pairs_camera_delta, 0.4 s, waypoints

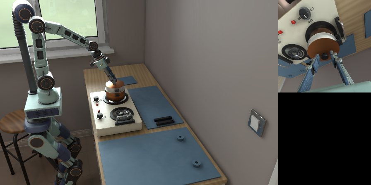R -180 -91 1767, 47 77 43, 0 -49 87, 42. Base. Camera 1009, 0 -87 -49

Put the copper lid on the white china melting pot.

position x=+0 y=-47 z=-27 | base forward=+0 left=+0 turn_left=+0.0
